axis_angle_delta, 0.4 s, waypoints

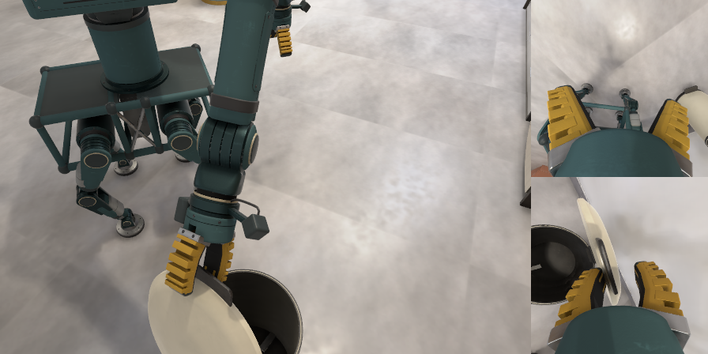R 90 -762 597, -42 -56 -71, -67 -34 66, 42. L 461 -59 550, 0 0 -100, 0 -100 0, 87. Camera 109 -1012 1055, 21 65 -73, 95 -31 0

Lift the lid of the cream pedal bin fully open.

right position: -4.1 -2.9 1.0; rotation: 0.90 -0.05 -0.44 6.1; gripper: 4.0
left position: 0.0 0.0 0.1; gripper: 8.7
